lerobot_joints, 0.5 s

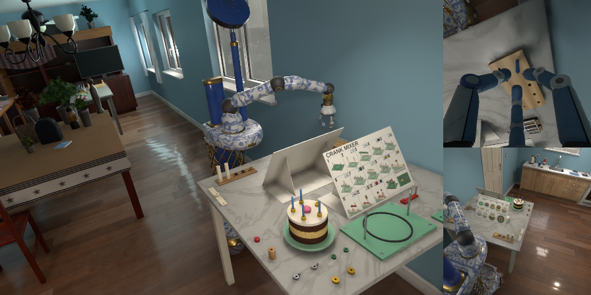R joints -46 64 33 54 -32 69 34, 371 539 104, 0 1 -100, 77 64 1, 23, tips 0 -19 146, 17 10 147, -17 9 147. Torso joints 583. Base. Camera 1741 -761 876, -85 33 -41, 42 89 -16
{"j1.pos": -45.8, "j2.pos": 64.5, "j3.pos": 33.5, "j4.pos": 53.8, "j5.pos": -32.3, "j6.pos": 68.9, "j7.pos": 34.2, "grip.pos": 16, "thumb_x.pos": 0.0, "thumb_y.pos": -19.2, "thumb_z.pos": 146.3, "index_x.pos": 16.6, "index_y.pos": 9.8, "index_z.pos": 146.5, "middle_x.pos": -17.1, "middle_y.pos": 9.4, "middle_z.pos": 146.6, "t1.pos": 583.0, "forward.pos": 0.0, "left.pos": 0.0, "turn_left.pos": 0.0}

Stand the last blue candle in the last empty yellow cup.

{"j1.pos": -46.3, "j2.pos": 68.2, "j3.pos": 32.1, "j4.pos": 53.5, "j5.pos": -32.9, "j6.pos": 65.3, "j7.pos": 34.2, "grip.pos": 16, "thumb_x.pos": 0.0, "thumb_y.pos": -19.2, "thumb_z.pos": 146.3, "index_x.pos": 16.0, "index_y.pos": 9.3, "index_z.pos": 146.5, "middle_x.pos": -16.3, "middle_y.pos": 8.8, "middle_z.pos": 146.6, "t1.pos": 583.0, "forward.pos": 0.0, "left.pos": 0.1, "turn_left.pos": 0.0}
